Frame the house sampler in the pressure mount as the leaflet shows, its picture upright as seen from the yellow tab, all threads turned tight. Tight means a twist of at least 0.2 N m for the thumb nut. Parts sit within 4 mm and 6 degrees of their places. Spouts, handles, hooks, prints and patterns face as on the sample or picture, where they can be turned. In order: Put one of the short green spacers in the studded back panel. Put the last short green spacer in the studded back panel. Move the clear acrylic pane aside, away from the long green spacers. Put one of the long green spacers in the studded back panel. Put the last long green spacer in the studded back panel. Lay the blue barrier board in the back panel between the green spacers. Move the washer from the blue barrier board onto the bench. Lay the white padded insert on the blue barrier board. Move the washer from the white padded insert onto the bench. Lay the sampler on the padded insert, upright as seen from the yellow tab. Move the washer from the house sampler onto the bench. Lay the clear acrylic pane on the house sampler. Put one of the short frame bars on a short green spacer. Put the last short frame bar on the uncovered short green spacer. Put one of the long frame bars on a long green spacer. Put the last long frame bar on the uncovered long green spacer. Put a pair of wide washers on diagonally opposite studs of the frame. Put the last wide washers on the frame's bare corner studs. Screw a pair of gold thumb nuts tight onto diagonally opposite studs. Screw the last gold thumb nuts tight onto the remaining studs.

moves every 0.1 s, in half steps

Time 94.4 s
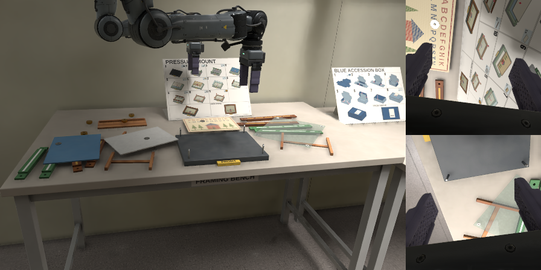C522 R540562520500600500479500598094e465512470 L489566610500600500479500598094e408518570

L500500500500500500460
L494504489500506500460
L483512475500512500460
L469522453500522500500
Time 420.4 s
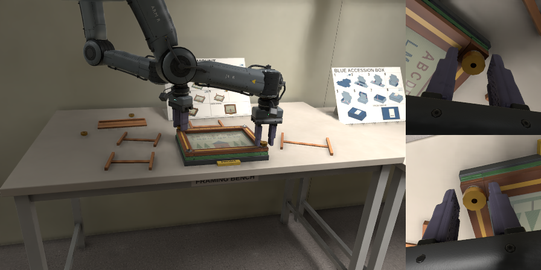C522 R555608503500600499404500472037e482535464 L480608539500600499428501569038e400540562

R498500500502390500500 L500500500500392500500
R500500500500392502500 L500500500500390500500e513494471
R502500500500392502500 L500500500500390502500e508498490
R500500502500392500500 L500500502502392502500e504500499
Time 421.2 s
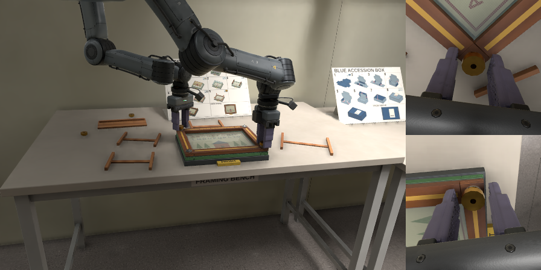C522 R555608503501600500538499408037e500525453 L480608539500600500438500422038e403539556

R500500500500462502500 L500500500500460500500
hold
L500500500
hold
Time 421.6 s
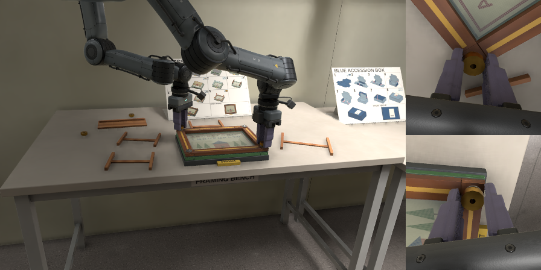C522 R555608503500600500546500411026e501523452 L480608539500600500446500416026e403539556

hold
hold
hold
R500500500500524500500 L500500502500526500500
R502500500500570500500 L500500502500570500500
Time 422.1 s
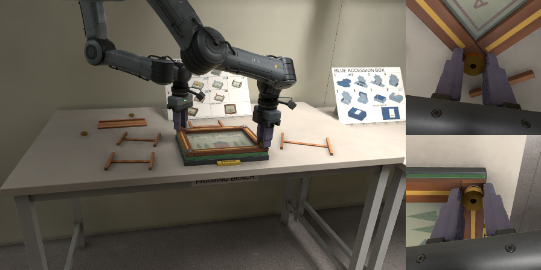C522 R555608503500600500532500405026e501524453 L480608539500600500434500425026e403540557

R502500500500602500500e468524516 L500500502500600500500
R502500500500610500500 L500500502500610500500
R500500500500610500500 L500500502500612500500
R502500500500608500500 L500500502500612500500
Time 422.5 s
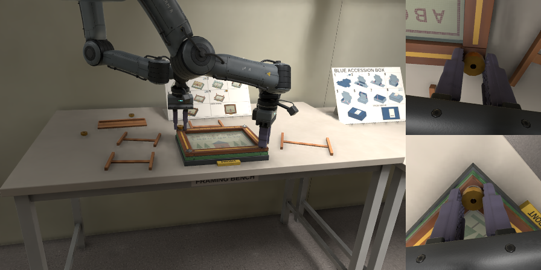C522 R555608503500600500451500413026e494529457 L480608539500600499400500499026e399541564

R502500500500610500500e454526527 L500500502502612500500
R502500500500610500500 L500500502502610500500
R500500500500610500500 L500500502500610500500
R500500500500610500500 L502500502500612500500
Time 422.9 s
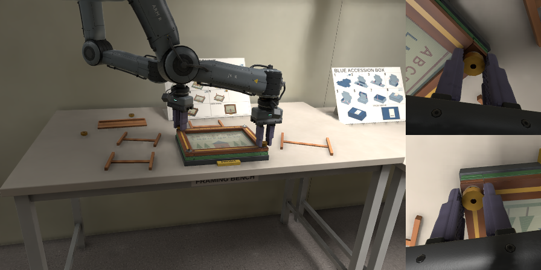C522 R555608503500600500402500480026e484534463 L480608539500600500433500574026e397541568

R500500500500608500500 L502500502500612500500
R500500500500610500500 L502500502500612500500
R502500500500610500500 L502500502500610498500
R502500500500608500500 L502500500500610498500
